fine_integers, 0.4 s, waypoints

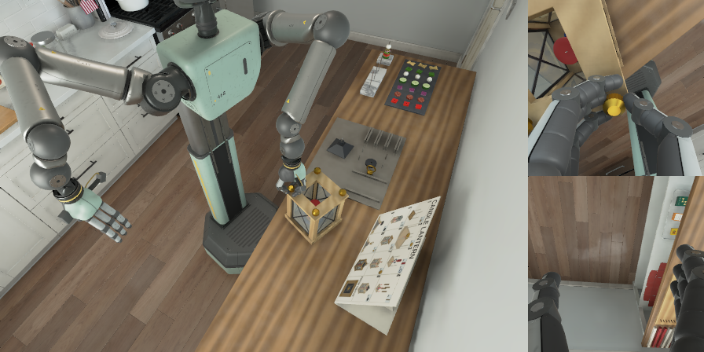R 201 -593 423, 1 0 -100, 91 41 1, 126, tips 0 -75 145, 23 74 147, 0 74 147, -23 74 147. L 435 -42 220, 0 0 -100, -51 -86 0, 17, tips 0 16 144, 23 -2 144, 0 -18 147, -23 -9 146. Base. Camera 864 -557 1188, -45 40 -80, 72 69 -6
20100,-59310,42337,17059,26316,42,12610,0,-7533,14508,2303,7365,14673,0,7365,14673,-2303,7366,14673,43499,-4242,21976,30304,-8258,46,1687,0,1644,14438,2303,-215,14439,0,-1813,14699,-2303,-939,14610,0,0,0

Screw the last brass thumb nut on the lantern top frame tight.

20101,-59342,42313,17054,26316,32,12610,0,-7528,14510,2303,7360,14675,0,7360,14675,-2303,7360,14675,42969,-4568,21990,23248,-21202,154,227,0,870,14103,2303,-203,14442,0,-1085,14486,-2303,-519,14506,11,13,3
